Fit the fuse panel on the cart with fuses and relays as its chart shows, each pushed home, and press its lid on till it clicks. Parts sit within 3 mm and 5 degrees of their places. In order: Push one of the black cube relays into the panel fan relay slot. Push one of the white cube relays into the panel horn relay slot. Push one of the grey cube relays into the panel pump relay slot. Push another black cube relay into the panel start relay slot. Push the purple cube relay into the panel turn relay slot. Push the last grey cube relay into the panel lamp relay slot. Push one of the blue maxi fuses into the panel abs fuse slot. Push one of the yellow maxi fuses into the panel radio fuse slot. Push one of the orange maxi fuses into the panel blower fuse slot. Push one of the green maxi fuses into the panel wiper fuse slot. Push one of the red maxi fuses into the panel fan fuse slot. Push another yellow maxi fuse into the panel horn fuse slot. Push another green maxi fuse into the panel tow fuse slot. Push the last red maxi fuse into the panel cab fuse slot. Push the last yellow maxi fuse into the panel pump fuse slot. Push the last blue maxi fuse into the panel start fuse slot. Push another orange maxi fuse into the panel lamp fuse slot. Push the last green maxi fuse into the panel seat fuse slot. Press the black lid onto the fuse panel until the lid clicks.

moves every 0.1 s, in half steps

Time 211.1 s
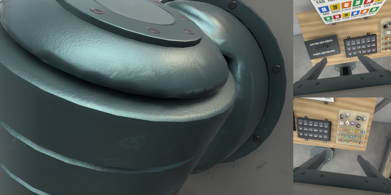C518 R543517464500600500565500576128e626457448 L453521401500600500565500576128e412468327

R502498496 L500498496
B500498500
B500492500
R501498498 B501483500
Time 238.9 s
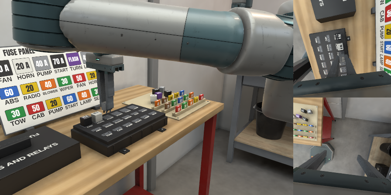C518 R613517552500600500565500576128e697458537 L469569435501600501422500563021e464499349

hold
L501508498499500502500
hold
hold
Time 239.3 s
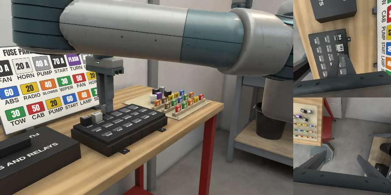C518 R613517552500600500565500576128e697458537 L468571434500600500422500563021e464500349

hold
L503502499e500492504
L501508498500498500500e499498506
L501514498
L501520498
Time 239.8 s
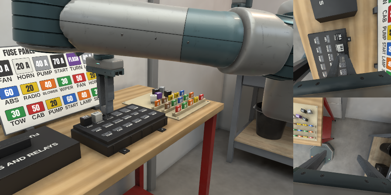C518 R613517552500600500565500576128e697458537 L469572434500600500422500563021e464499349

L501528498
L501534498
L501544498
L501548498
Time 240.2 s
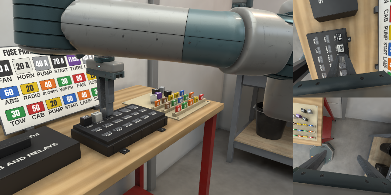C518 R614517552500600500565500576128e696457537 L469574434499600500422499563021e463501350

L501550498
L501540498
L501520498
L501500498
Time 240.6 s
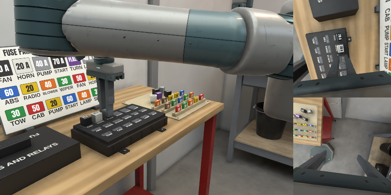C518 R614517552500600500565500576128e696457537 L468575434500600500422499563021e463501350

L501496498
hold
hold
hold
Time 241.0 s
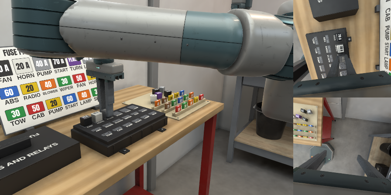C518 R613517552500600500565500576128e697458537 L468575434500600500422500563021e463501349

hold
hold
L503496499500500500515
hold
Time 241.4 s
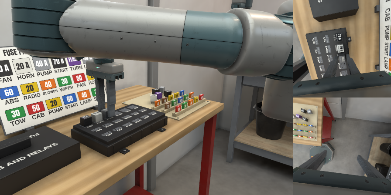C518 R613517552500600500565500576128e697458537 L469574434500600500422500563036e463501349

hold
hold
L501490498
L501472498
L505444509e501472512
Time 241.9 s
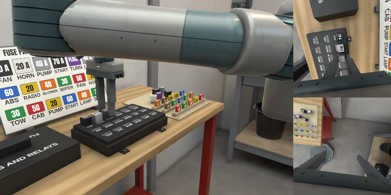C518 R613517552500600500565500576128e697458537 L469573434500600500422500563036e463501349

L514420526e501456531
L530412555e500446559
L542424582
L553446603
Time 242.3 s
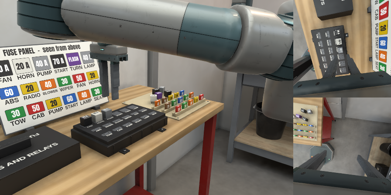C518 R613517552500600500565500576128e697458537 L472560442500600500422500563036e463493357

L558466614500502500500
L560482619
L560492619500506500500
L562502620502508501500e520490632
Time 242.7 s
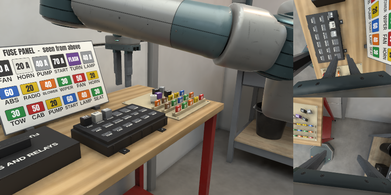C518 R613517552500600500565500576128e697458537 L481556459500600500422500563036e464489378

L562508620502510501500
L562514620502510501500
L560518619503510499500
L559522617503510499500
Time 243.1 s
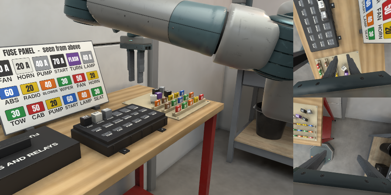C518 R613517552500600500565500576128e697458536 L492558482500600499427500568036e469489400

L559524617503510499500
L559528617502510501500
L559532617502512501500
L557534611502510501500e565522615
